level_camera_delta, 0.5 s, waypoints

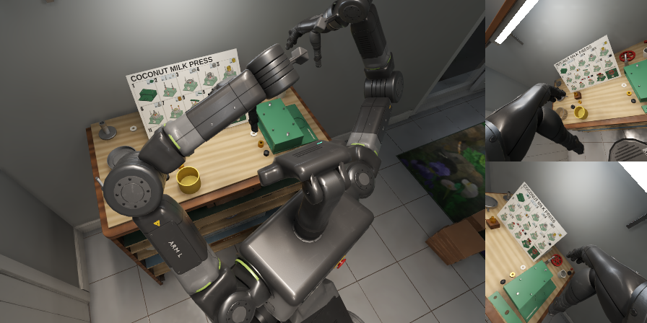R 192 561 768, 0 100 0, -68 0 74, 96, tips 15 -12 123, 21 106 124, 4 106 125, -13 107 122, -28 104 102. L -5 526 489, 0 100 0, 68 0 -74, 96, tips 15 12 123, 21 -106 124, 4 -106 125, -13 -107 122, -28 -104 102. Base. Camera 977, 1 83 55, 100 -1 0

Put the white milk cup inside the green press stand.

R498500501500500500500 L498500501500500500500 B515424536
